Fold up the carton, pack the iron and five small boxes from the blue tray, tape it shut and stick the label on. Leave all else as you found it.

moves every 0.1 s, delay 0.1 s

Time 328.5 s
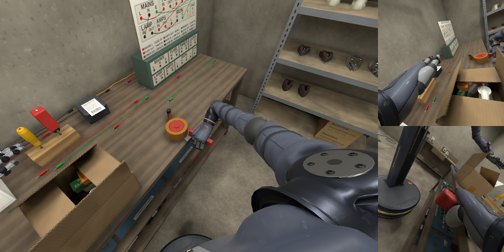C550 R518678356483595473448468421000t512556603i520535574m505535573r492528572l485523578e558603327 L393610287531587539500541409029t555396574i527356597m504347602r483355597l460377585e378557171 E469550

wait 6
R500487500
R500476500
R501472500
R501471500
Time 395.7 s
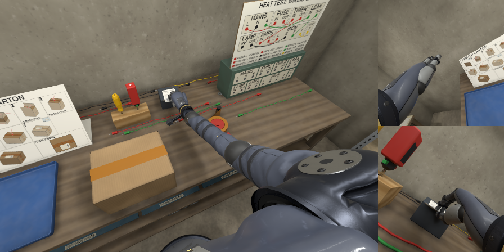C550 R480657424466566567470425559000t515541624i524556625m506557625r490541563l478540557e543616315 L333572247467585541553553434029t556396574i527357597m505347603r482356597l460377585e401549141 E469550

R500503500t501513495m499490495l501500499
R500499498t502514495i498492497m499489495r499500499
R501494497
R502490495t502514494i498490496m499489495r500500499l500500499
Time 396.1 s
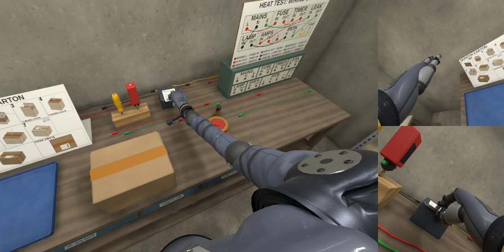C550 R480656424466566567470425559000t515543624i524556625m506556625r490541562l479540556e544617314 L333572247467585541553553434029t556396574i527357597m505347603r482356597l460377585e401549141 E469550

R502484493t502515494
R503479493t502516493i498490496r500501499
R503478493t502517493m500491495r500501499
R504478494t502518492i498490496
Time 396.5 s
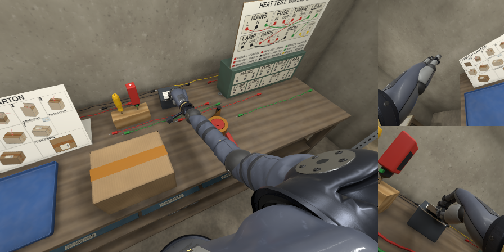C550 R481649421466567566469426559000t515543623i523554625m505553624r490541561l479540555e544621308 L333571247467585541553553434029t556396574i527357597m505347603r482356597l460377585e401549141 E469550

R504477494t502519491i498489495m500490494r500500499l500501499
R504475493t502520491
R504473493t502521490i498488495m499489494e480504484
R503468494t502522490r500500499e477502487
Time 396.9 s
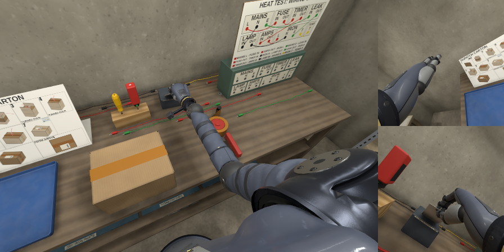C550 R482639418466567566469426559000t515543623i523554624m506553624r490541560l478541554e539625300 L333572247467585541553553434029t556396574i527357597m505347603r482356597l460377585e401549141 E469550

R502464496t503523489m499488493e479499492
R502461498t503524488i497487494l501500499e483497497
R502463498e491497502
R502477498t503526487i497486493m501487492r500501499l500500499e498498502
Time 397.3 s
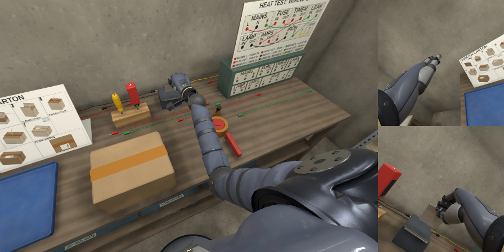C550 R484621416466567566469426559000t515544623i523554624m504553624r490541559l479541553e529625296 L333572247467585541553553434029t556396574i527357597m505347603r482356597l460377585e401549141 E469550

Re500499501
Rt503528486i497485493m501486492
Rt503529485m500485491
Rt503530484r499500499 E502500
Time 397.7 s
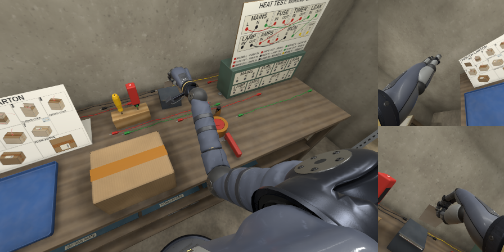C550 R484618415466567566469426560000t515544623i524553624m505553624r490542558l478541553e529625296 L333572247467585541553553434029t556396574i527357597m505347603r482356597l460377585e401549141 E469550

E519502
Rt504532482i495484492m500484490l500501499 E548505
E579509
Rt504533481i495483491m499483489r500501499 E597511
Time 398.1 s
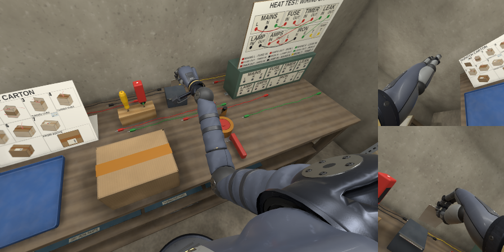C551 R498618417471567569474426562000t515544623i525553624m505553624r490542557l478541552e534625294 L335572260470585544548553430029t556396574i527357597m505347603r482356597l460377585e394549149 E474551

Rt504534480m500482489 E595511
E571508
Rt505535480i498481490m498482489r500500499l501500499
hold
